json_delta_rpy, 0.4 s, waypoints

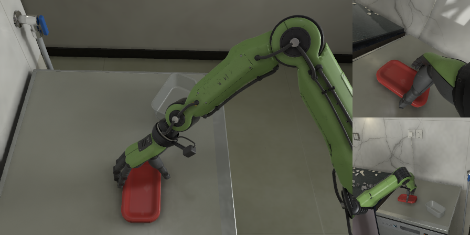R 535 -297 36, -3 23 -97, 98 18 1, 96, tips 15 -15 122, 21 106 124, 4 106 125, -13 107 121. Camera 485 77 868, -4 -56 -83, -100 1 4

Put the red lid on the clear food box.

{"arm": {"position": {"x": -0.4, "y": 0.3, "z": -15.7}, "rotation": {"roll": -2.1, "pitch": -0.2, "yaw": -1.4}, "grip": 0.86, "thumb": {"thumb_x": 0.0, "thumb_y": 11.2, "thumb_z": 3.4}, "index": {"index_x": 0.2, "index_y": -6.1, "index_z": 1.8}, "middle": {"middle_x": 0.0, "middle_y": -5.2, "middle_z": 0.8}, "ring": {"ring_x": 0.0, "ring_y": -7.9, "ring_z": 0.2}}}
